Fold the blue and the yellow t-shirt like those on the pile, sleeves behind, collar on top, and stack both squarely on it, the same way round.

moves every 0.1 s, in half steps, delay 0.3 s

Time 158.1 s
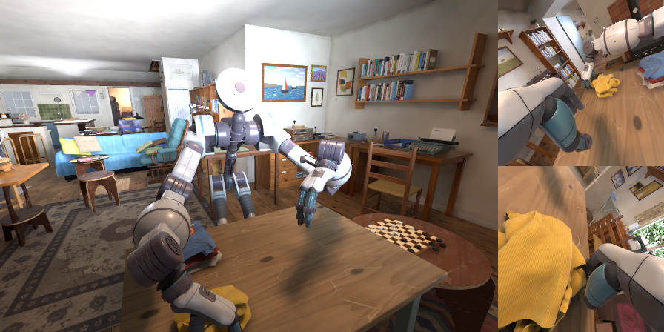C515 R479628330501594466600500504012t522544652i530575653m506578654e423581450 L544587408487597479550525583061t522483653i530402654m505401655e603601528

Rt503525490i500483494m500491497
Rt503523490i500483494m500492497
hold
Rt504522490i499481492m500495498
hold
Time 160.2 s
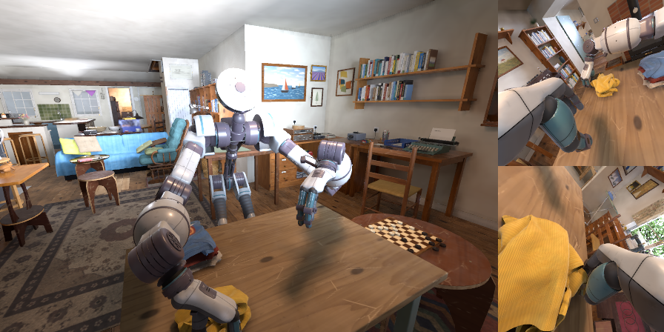C515 R479624331502594465600498499000t521554650i531571654m506568653e419585452 L544587407487597479550525583061t522483653i530402654m505401655e603601528

R501458512500512493500t503510497i499488496m500497499
R501458512500514493500
R499456513500514493500t502509497i499489496
R499458513501512492500
R501464509500510493500
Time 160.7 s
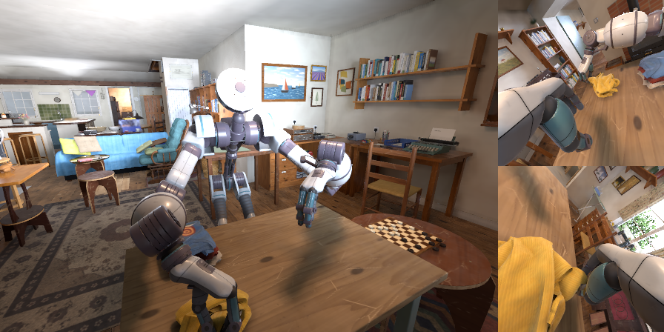C515 R479612334504593464599491487000t521553651i530571655m506568653e412589454 L544587408487597479550525583061t522483653i530402654m505401655e603601528

R501482504
hold
hold
hold
hold
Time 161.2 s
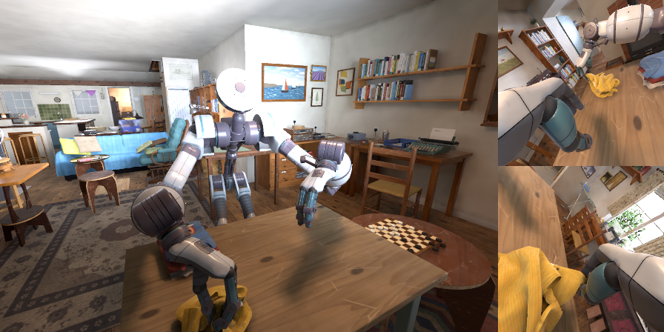C515 R479605336505593464597487480000t520553651i530571655m506568653e409591455 L544587408487597479550525583061t522483653i530402654m505401655e603601528

hold
R497500500
hold
hold
hold
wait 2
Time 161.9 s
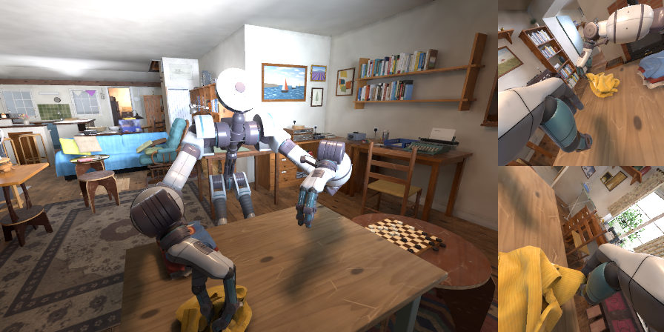C515 R479605336505593464597487480000t520553651i530571655m506568653e409591455 L544587408487597479550525583061t522483653i530402654m505401655e603601528

hold
R513480508501502494500 L514502512497500502500
R523460515503504490500 L529504526495498504500
R530450520505506489500e499494498 L536506533495496504500
R532450521505506489500 L535504534495494504500
R529454519505506489500 L532506531497494502500
R527456517506506488500 L534508530497496502500
R529454519506506488500 L534506530497496502500
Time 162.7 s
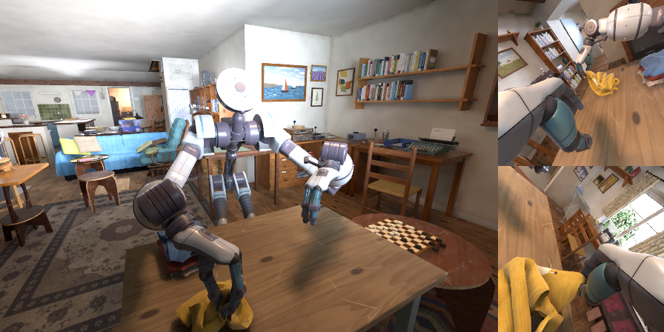C515 R485595340511593466595480476000t520553651i530571655m506568653e409590455 L551588414485596475547529583061t522483653i530402654m505401655e608604537

R531452519505506489500 L535506531497496502500
R531452519503506488500 L532504531495496504500
R530454520503504488500 L532506531495496504500
R526456523502504489500t503511496i499488496m500496499 L531508529495496504500
R526454526502504489500t503515494i499485494m500495498 L530508528494496502500
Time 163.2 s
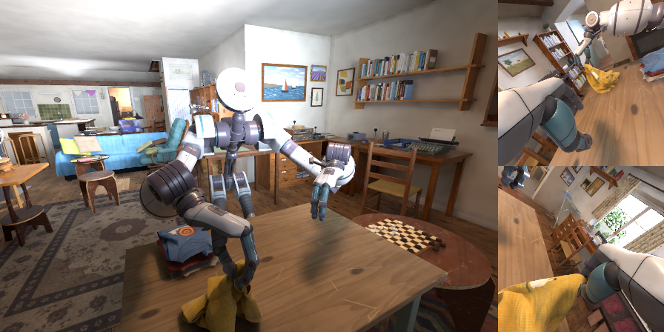C515 R493583345519593470591472469000t520553651i530571655m506569653e412590455 L559589422484594470543534584061t522483653i530402654m505401655e613607549

R526454528501504487500t504518492i499483493m500494497 L527510527494496502500
R525454531501502487500t504522491i499481492m501493497 L529510526492496503500
R525454531501502487500t505525489i499479491m501492497 L529510526494496505500
R527454530501502487500t505528487i499477490m501491496 L529508526495496504500
R526456528500502490500 L527508527494496502500
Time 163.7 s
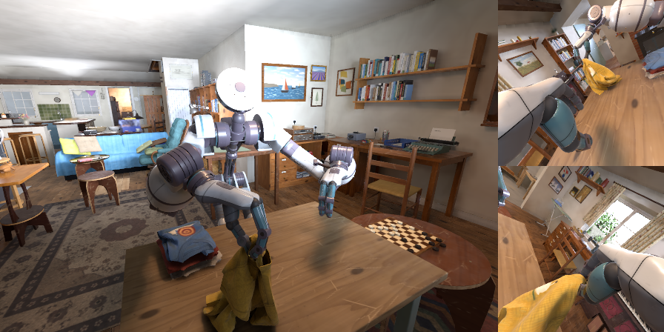C515 R500571353528591470586462466000t520554651i530570655m505568653e413592455 L567591429483592464539540583061t522483653i530402654m505401655e617610562

R526456528500504490500 L529508526492496503500
R527454530501504487500m501490495 L527510527494496505500
R527454530501502487500i496477490 L530510528494496505500
R526456528501502487500t505528486 L529510526492498503500
R524454530501502487500 L526508526492498503500
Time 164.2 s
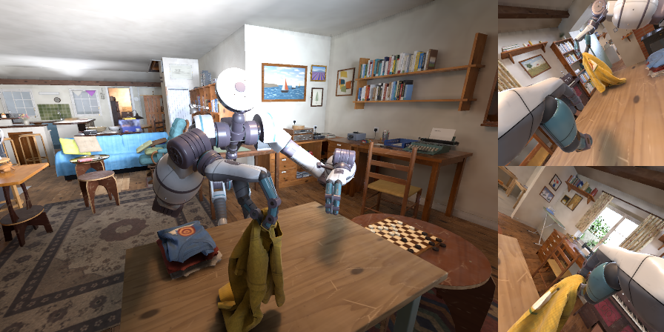C515 R507558360537588469580453463000t521554651i533569655m506568653e416593456 L575593436482589458534546582061t522483653i530402654m505401655e620612576

R522454534499502488500 L520508520494498502500
R517450537496502488500 L513508515494498502500
R515450538496502488500 L508510511492500503500
R515452538498500487500 L508510511492500503500
R515452538498500487500 L509510513492500503500
